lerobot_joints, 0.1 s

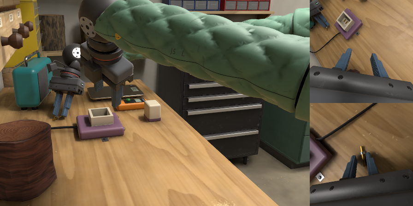R joints 74 50 -75 64 103 -63 133, 1007 -465 20, 32 45 -84, 81 -59 -1, 24. L joints 84 21 -76 76 105 -75 83, 901 -99 184, -8 -55 -83, -52 73 -44, 50. Torso joints 657. Camera 1001 567 383, -29 -90 -31, -95 30 1
{"right_j1.pos": 73.8, "right_j2.pos": 49.8, "right_j3.pos": -74.6, "right_j4.pos": 64.1, "right_j5.pos": 103.2, "right_j6.pos": -63.3, "right_j7.pos": 132.9, "right_grip.pos": 22, "left_j1.pos": 84.3, "left_j2.pos": 20.6, "left_j3.pos": -76.2, "left_j4.pos": 76.4, "left_j5.pos": 105.1, "left_j6.pos": -75.0, "left_j7.pos": 83.5, "left_grip.pos": 45, "t1.pos": 657.1}

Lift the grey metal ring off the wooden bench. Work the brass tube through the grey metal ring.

{"right_j1.pos": 74.8, "right_j2.pos": 51.7, "right_j3.pos": -73.6, "right_j4.pos": 66.0, "right_j5.pos": 103.2, "right_j6.pos": -64.7, "right_j7.pos": 133.5, "right_grip.pos": 33, "left_j1.pos": 84.4, "left_j2.pos": 20.6, "left_j3.pos": -76.2, "left_j4.pos": 76.5, "left_j5.pos": 105.1, "left_j6.pos": -75.0, "left_j7.pos": 83.5, "left_grip.pos": 45, "t1.pos": 657.2}
